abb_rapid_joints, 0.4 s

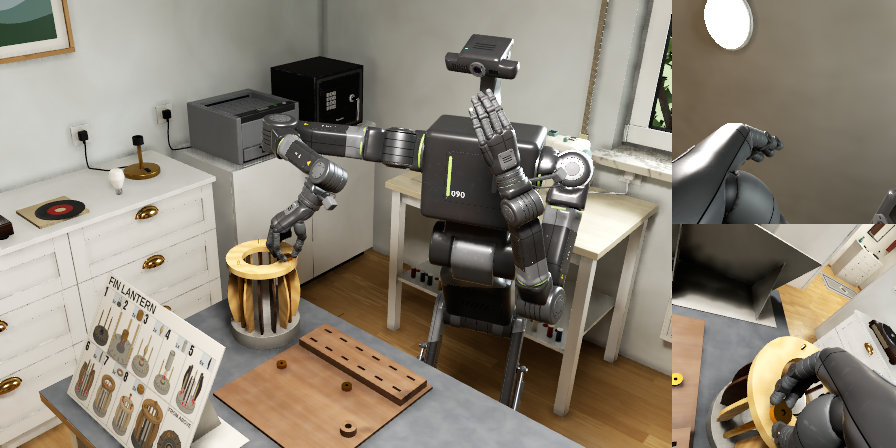R joints 112 79 -111 133 57 -98 106, 361 -387 1078, 1 0 -100, 59 -81 1, 14, tips 9 32 123, 24 58 124, 6 64 125, -10 43 56, -22 42 51. L joints 28 -2 -18 136 -60 25 -168, 221 38 1453, -58 -62 53, -65 -4 -76, 96, tips 15 12 123, 21 -106 124, 4 -106 125, -13 -107 122, -28 -104 102. Torso joints 382. Base. Camera 1669 294 1885, -83 -35 -44, -39 92 0
T_ROB_R: MoveAbsJ [111.8,78.7,-111.4,133.1,56.9,-98.0,106.0], vmax, fine, tool0;
T_ROB_R: g_MoveTo 13.9;
T_ROB_R: Set_thumb [9.2,32.0,123.1];
T_ROB_R: Set_index [24.4,58.0,123.7];
T_ROB_R: Set_middle [6.2,63.9,124.6];
T_ROB_R: Set_ring [-10.0,42.6,55.9];
T_ROB_R: Set_little [-22.0,42.1,50.6];
T_ROB_L: MoveAbsJ [28.3,-1.9,-17.8,135.7,-60.1,25.0,-168.0], vmax, fine, tool0;
T_ROB_L: g_MoveTo 96.0;
T_ROB_L: Set_thumb [15.1,12.0,123.1];
T_ROB_L: Set_index [21.1,-105.7,124.2];
T_ROB_L: Set_middle [4.0,-106.2,125.3];
T_ROB_L: Set_ring [-12.5,-106.9,121.5];
T_ROB_L: Set_little [-28.1,-104.4,102.2];
Set_torso [381.8];
Set_base [0.0,0.0,0.0];

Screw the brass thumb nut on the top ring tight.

T_ROB_R: MoveAbsJ [110.3,72.0,-110.4,128.9,63.6,-107.5,123.6], vmax, fine, tool0;
T_ROB_R: g_MoveTo 0.0;
T_ROB_R: Set_thumb [21.4,56.9,114.8];
T_ROB_R: Set_index [21.6,48.5,120.7];
T_ROB_R: Set_middle [5.5,47.1,118.0];
T_ROB_R: Set_ring [-10.5,42.1,56.6];
T_ROB_R: Set_little [-21.3,41.3,51.2];
T_ROB_L: MoveAbsJ [28.4,-1.7,-17.7,136.0,-60.1,24.8,-167.7], vmax, fine, tool0;
Set_base [0.0,0.1,0.0];
